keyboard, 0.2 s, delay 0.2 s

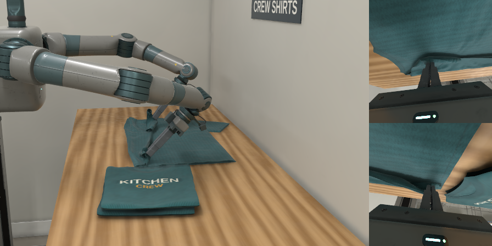R -122 520 1561, -68 72 -12, 18 0 -98, 3. L -133 508 2045, -60 80 -11, 18 0 -98, 3. Base. Camera 564, 0 26 97, 100 0 0

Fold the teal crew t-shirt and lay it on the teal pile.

R> a11 r5 s2 i1 l2 x3 L> a27 r14 s5 i1 l2 x1
